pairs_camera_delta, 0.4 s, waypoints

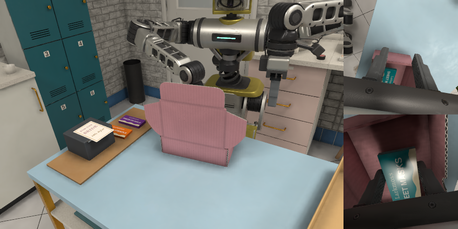R 72 57 850, 6 86 51, 40 -49 78, 54. L 275 -43 689, 3 90 43, -40 41 -82, 41. Base. Camera 534, -6 -86 -50

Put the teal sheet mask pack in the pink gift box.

R: position x=+1 y=+27 z=+15 rotation rx=-0.8 ry=+0.1 rz=+0.3 grip=-8 | L: position x=+0 y=+0 z=+0 | base forward=+0 left=+0 turn_left=+0.0
